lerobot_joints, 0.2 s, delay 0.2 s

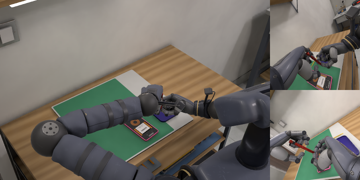R joints 53 47 -70 125 16 -27 132, 480 29 927, 0 98 -22, 100 0 0, 0, tips 18 36 106, 20 51 107, 7 45 63, -10 43 56, -22 42 51. L joints 111 46 -103 132 50 -51 77, 477 34 961, 22 -26 -94, -82 47 -32, 13, tips 18 -27 107, 17 -67 108, 7 -44 74, -10 -41 66, -21 -39 59. Torso joints 564. Base. Camera -283 470 1796, 69 -31 -66, -39 -92 2
{"right_j1.pos": 52.7, "right_j2.pos": 46.7, "right_j3.pos": -69.7, "right_j4.pos": 125.3, "right_j5.pos": 15.6, "right_j6.pos": -26.7, "right_j7.pos": 132.2, "right_grip.pos": 0, "right_thumb_x.pos": 17.7, "right_thumb_y.pos": 36.0, "right_thumb_z.pos": 106.0, "right_index_x.pos": 19.5, "right_index_y.pos": 51.1, "right_index_z.pos": 107.1, "right_middle_x.pos": 6.8, "right_middle_y.pos": 45.0, "right_middle_z.pos": 62.7, "right_ring_x.pos": -9.9, "right_ring_y.pos": 43.1, "right_ring_z.pos": 55.8, "right_little_x.pos": -21.8, "right_little_y.pos": 41.8, "right_little_z.pos": 50.8, "left_j1.pos": 110.6, "left_j2.pos": 46.1, "left_j3.pos": -102.8, "left_j4.pos": 131.6, "left_j5.pos": 50.2, "left_j6.pos": -50.7, "left_j7.pos": 77.3, "left_grip.pos": 14, "left_thumb_x.pos": 17.6, "left_thumb_y.pos": -27.0, "left_thumb_z.pos": 106.7, "left_index_x.pos": 17.3, "left_index_y.pos": -66.9, "left_index_z.pos": 107.6, "left_middle_x.pos": 6.6, "left_middle_y.pos": -43.7, "left_middle_z.pos": 73.7, "left_ring_x.pos": -9.9, "left_ring_y.pos": -40.6, "left_ring_z.pos": 66.3, "left_little_x.pos": -21.2, "left_little_y.pos": -39.3, "left_little_z.pos": 59.2, "t1.pos": 564.1, "forward.pos": 0.0, "left.pos": 0.0, "turn_left.pos": 0.0}

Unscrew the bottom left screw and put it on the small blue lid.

{"right_j1.pos": 52.8, "right_j2.pos": 46.7, "right_j3.pos": -69.8, "right_j4.pos": 125.3, "right_j5.pos": 15.6, "right_j6.pos": -26.8, "right_j7.pos": 132.2, "right_grip.pos": 0, "right_thumb_x.pos": 19.6, "right_thumb_y.pos": 48.9, "right_thumb_z.pos": 98.0, "right_index_x.pos": 21.3, "right_index_y.pos": 41.1, "right_index_z.pos": 101.0, "right_middle_x.pos": 6.8, "right_middle_y.pos": 44.3, "right_middle_z.pos": 63.3, "right_ring_x.pos": -10.1, "right_ring_y.pos": 43.4, "right_ring_z.pos": 55.6, "right_little_x.pos": -21.4, "right_little_y.pos": 41.5, "right_little_z.pos": 51.2, "left_j1.pos": 111.5, "left_j2.pos": 43.9, "left_j3.pos": -103.4, "left_j4.pos": 132.2, "left_j5.pos": 49.1, "left_j6.pos": -51.8, "left_j7.pos": 80.5, "left_grip.pos": 14, "left_thumb_x.pos": 17.6, "left_thumb_y.pos": -26.9, "left_thumb_z.pos": 106.7, "left_index_x.pos": 17.2, "left_index_y.pos": -67.0, "left_index_z.pos": 107.5, "left_middle_x.pos": 6.6, "left_middle_y.pos": -43.7, "left_middle_z.pos": 73.8, "left_ring_x.pos": -10.0, "left_ring_y.pos": -40.6, "left_ring_z.pos": 66.3, "left_little_x.pos": -21.0, "left_little_y.pos": -39.3, "left_little_z.pos": 59.2, "t1.pos": 564.0, "forward.pos": 0.0, "left.pos": 0.0, "turn_left.pos": 0.0}
